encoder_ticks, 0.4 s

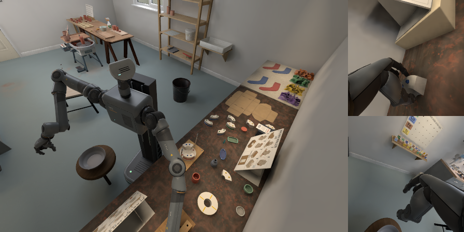R joints 47 106 -79 134 37 -63 112, 469 -411 941, 0 1 -100, 69 -72 0, 31, tips 17 14 123, 26 78 125, 6 43 75, -13 40 67. L joints 31 58 -54 42 33 -33 51, 568 700 771, -14 31 -94, -83 -56 -6, 32, tips 17 -13 123, 27 -79 125, 6 -44 75, -13 -40 66. Torso joints 679. Base. Camera 548 563 1859, -63 -29 -72, -46 89 4
2588,3259,1148,3578,2473,1334,3326,31,17,14,123,26,78,125,6,43,75,-13,40,67,2401,2711,1435,2530,2422,1670,2633,32,17,-13,123,27,-79,125,6,-44,75,-13,-40,66,679,0,0,2048

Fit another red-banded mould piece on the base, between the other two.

2588,3259,1148,3578,2473,1334,3326,31,17,14,123,27,79,125,6,43,75,-13,40,66,2399,2712,1435,2532,2417,1670,2637,22,17,-22,123,25,-71,125,6,-44,75,-13,-41,66,679,0,0,2048
